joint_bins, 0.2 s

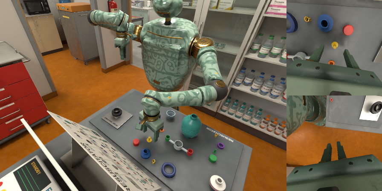R joints 125 43 -87 132 -100 113 -58, 333 -149 271, 0 0 -100, 94 34 0, 18. L joints 81 39 -75 83 111 -112 -112, 563 248 61, 0 1 -100, -17 -98 -1, 64. Torso joints 287. Base. Camera 925 489 625, -62 -49 -61, -63 77 2

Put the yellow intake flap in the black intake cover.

128 128 128 128 128 128 128 42 124 127 129 125 124 133 124 56 128 128 128 128
